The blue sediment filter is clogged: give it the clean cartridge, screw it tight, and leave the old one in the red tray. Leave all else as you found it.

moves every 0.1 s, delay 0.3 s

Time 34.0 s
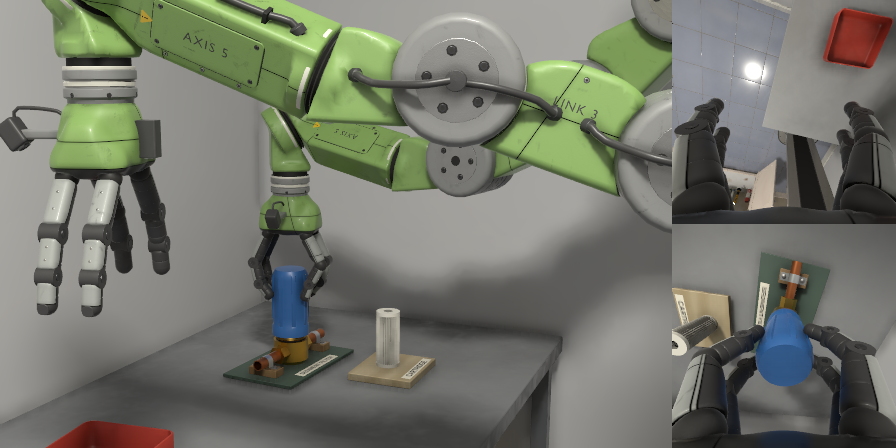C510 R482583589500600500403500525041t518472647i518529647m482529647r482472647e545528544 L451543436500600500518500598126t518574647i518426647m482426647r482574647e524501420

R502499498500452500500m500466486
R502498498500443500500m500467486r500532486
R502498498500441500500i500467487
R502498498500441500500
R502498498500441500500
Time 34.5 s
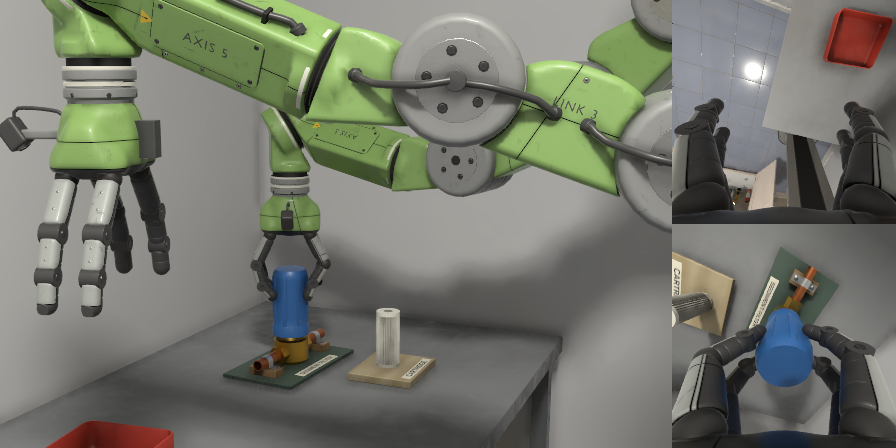C510 R482583589500600500401500487038t519474646i518527646m482527646r482474646e545528544 L451543436500600500518500598126t518574647i518426647m482426647r482574647e524501420

R502498498500441500500
R502498498500440500500
R502498498500440500500
R502498498500441500500
R502498498500441500500
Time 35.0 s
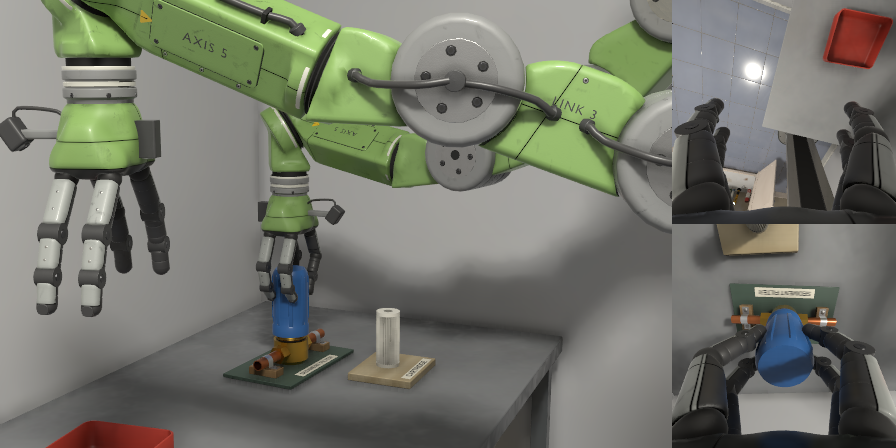C510 R482583589500600499479499402038t519474646i518527646m482527646r482474646e545525545 L451543436500600500517500598126t518574647i518426647m482426647r482574647e524501420

R503498498500441500500
R503498498500441500500
R503498498500441500500
R503498498500440500500
R503498498500440500500
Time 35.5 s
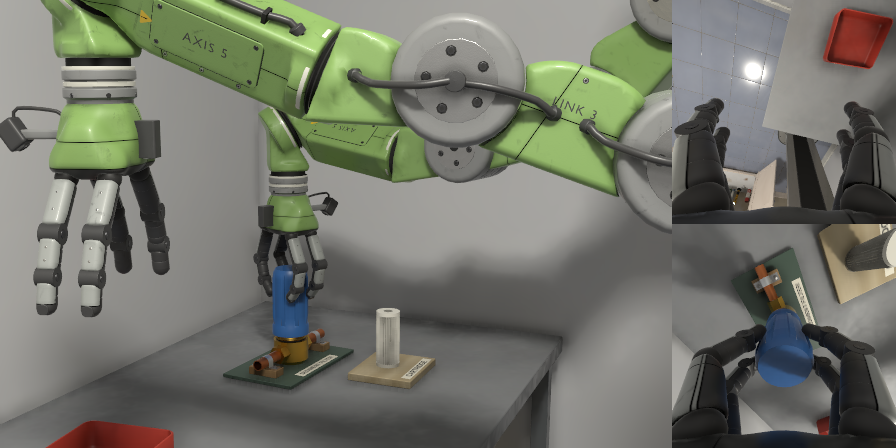C510 R481583589501600499572499430037t519474646i518527646m482527646r482474646e545523544 L451543436500600500517500598126t518574647i518426647m482426647r482574647e524501420

R503498499500441500500
R502498499500441500500
R502498499500441500500
R502498499500441500500
R502497499500441500500
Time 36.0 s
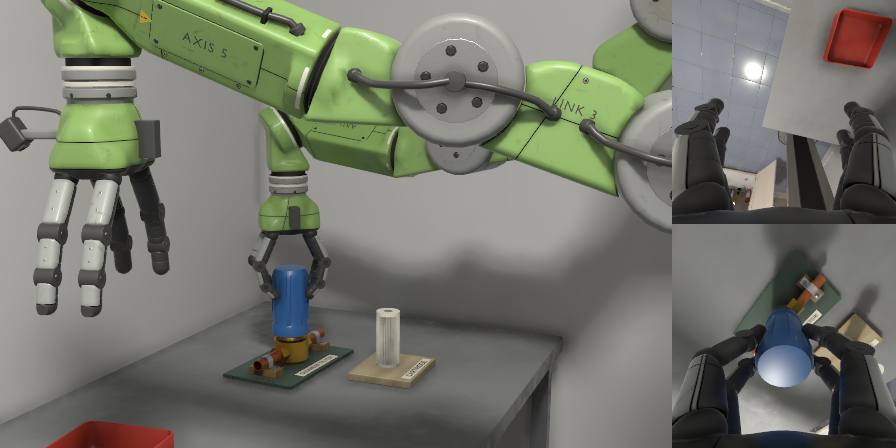C510 R482583589501600500594499535038t519474646i518527646m482527646r482474646e545520544 L451543436500600500517500598126t518574647i518426647m482426647r482574647e524501420

R502495499500445500500
R502495499500465500500
R502496499
hold
R501498499500500500500
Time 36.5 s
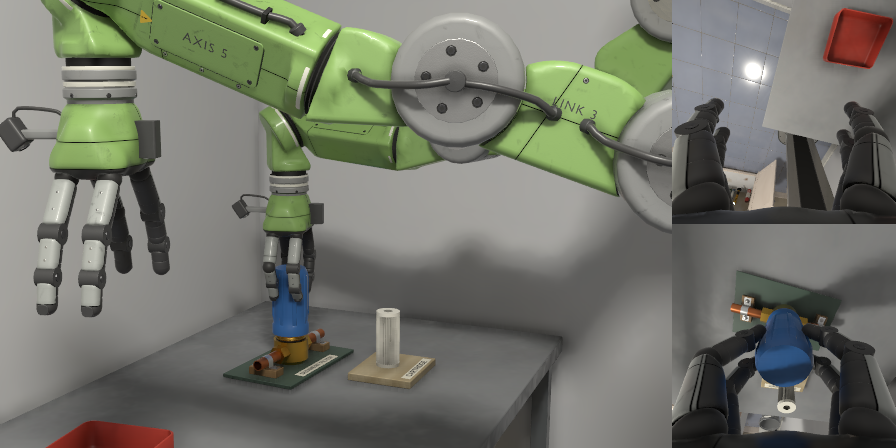C510 R482583589500600500512500599038t519474646i518527646m482527646r482474646e545516544 L451543436500600500518500598126t518574647i518426647m482426647r482574647e524501420

hold
Re499495500
hold
hold
R502490498500501500500i501468487m501468487r501532486
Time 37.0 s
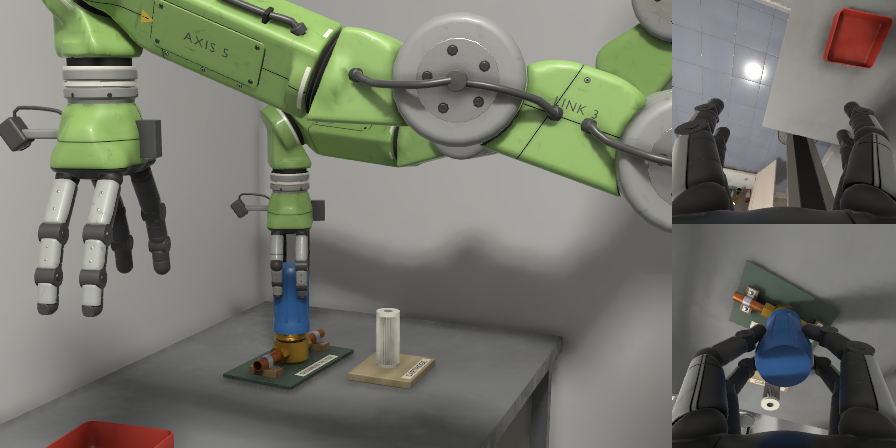C510 R482582589500600500501500600038t519474646i518527646m482527646r482474646e545516544 L451543436500600500518500598126t518574647i518426647m482426647r482574647e524501420

R502478498500503500500
R501463498501506500500
R501453498500508500500
R502451498500509500500i501468487m501468487r501532486
R503457495500508500500i501468487m501468487r501532486
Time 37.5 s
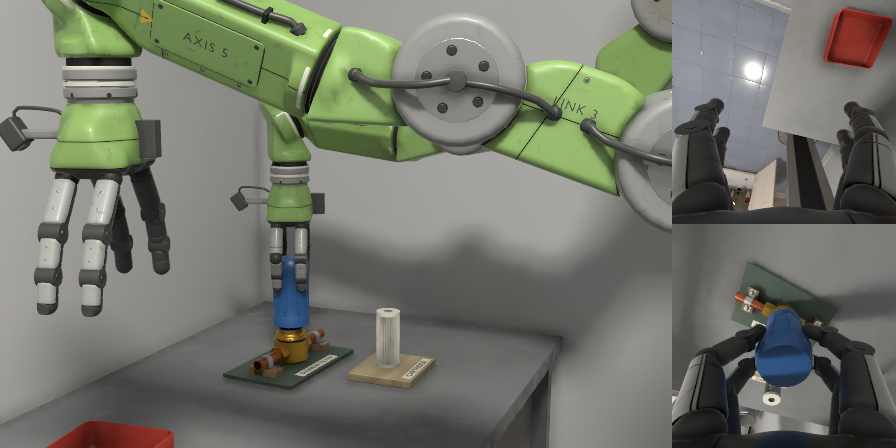C510 R482576589500600500504500600038t519474646i518527646m482527646r482474646e546512544 L451543436500600500518500598126t518574647i518426647m482426647r482574647e524501420

R508468484500507500500i501468487m501468487r501532486
R514479471499507499500i501468487m501468487r501532486
R521488457499508499500i501468487m501468487r501532486
R525493447500508499500i501468487m501468487r501532486
R526499445500510499500i502468487m502468487r501532486
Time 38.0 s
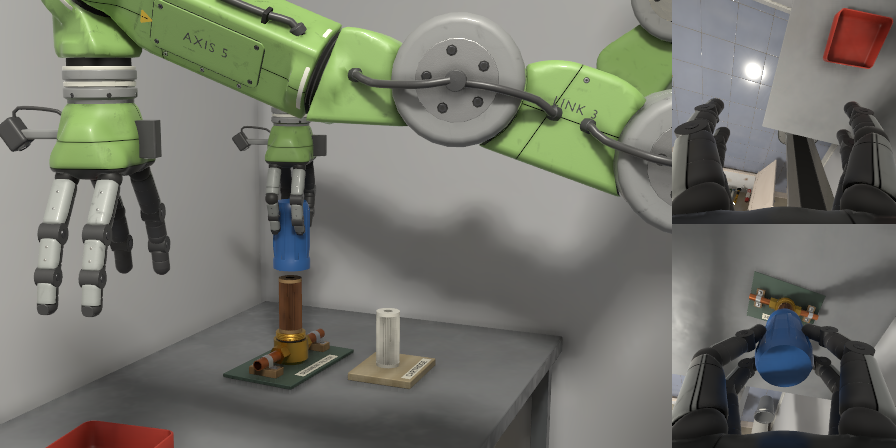C510 R483556586499600501517499598038t519474646i518527646m482527646r482474646e547505542 L451543436500600500518500598126t518574647i518426647m482426647r482574647e524501420

R524505449499512499500i502468487m502468487r502532486
R519518461499511499500i502468487m502468487r502532486
R513531473499511498500i502468487m502468487r502532486
R507544485498511498500i502468487m502468487r502532486
R503554494499512499500i502468487m502468487r502532486
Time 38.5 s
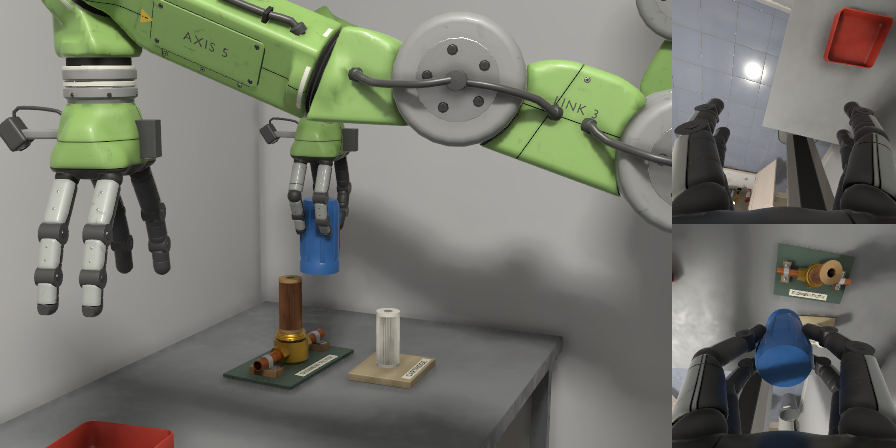C510 R495553561499600502535499594038t519474646i518527646m482527646r482474646e562512525 L451543436500600500517500598126t518574647i518426647m482426647r482574647e524501420

R502558498500511500500i502468487m502468487r502532486
R502557499500509501500i502468487m502468487r502532486
R502548499500507501500i502468487m502468487r502532486
R502536499500504501500i502468487m502468487r502532486
R502524499i502468487m502468487r502532486
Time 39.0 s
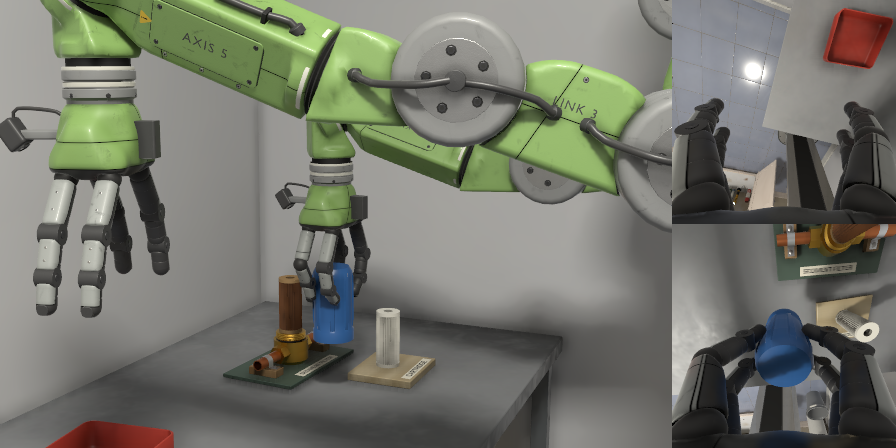C510 R498578553501600501553499585038t519474646i518527646m482527646r482474646e567529521 L451543436500600500518500598126t518574647i518426647m482426647r482574647e524501420

R501514499i502468487m502468487r502532486
R501506500i502468487m502468487r502532486
R501501500i502468487m502468487r502532486
Ri502468487m502468487r502532486
Ri502468487m502468487r502532486
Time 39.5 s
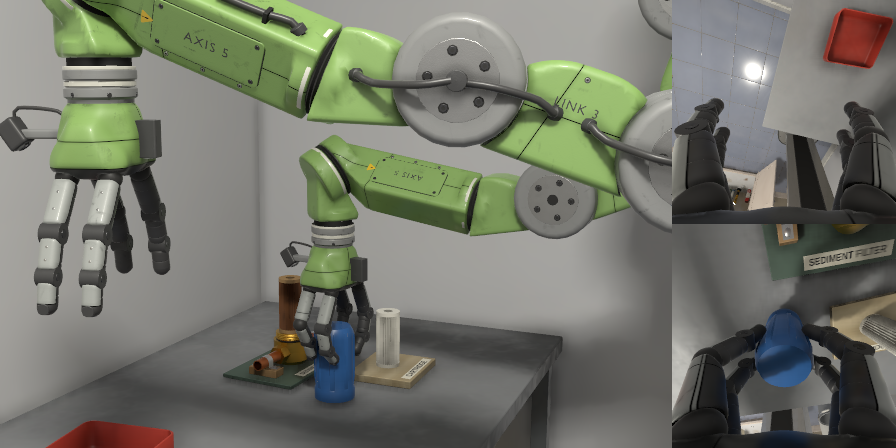C510 R499596553501600500559499581038t519474646i518527646m482527646r482474646e568537520 L451543436500600500518500598126t518574647i518426647m482426647r482574647e524501420

Ri502468487m502468487r502532486
Ri502468487m502468487r502532486
Ri502468487m502468487r502532486
R501500500i502468487m502468487r502532486
Ri502468487m502468487r502532486
Ri502468487m502468487r502532486
Ri502468487m502468487r502532486
Ri502468487m502468487r502532486
Rt499511497i501483495m501483495r501517495
Rt500501500i500499500m500499500r500501500
Rt500499500i500501500m500501500r500499500
Rt500499500i500501500m500501500r500499500
Rt500498500i500501500m500501500r500499500
Rt500498500i500502500m500502500r500498500
Rt500494500i500506500m500506500r500494500
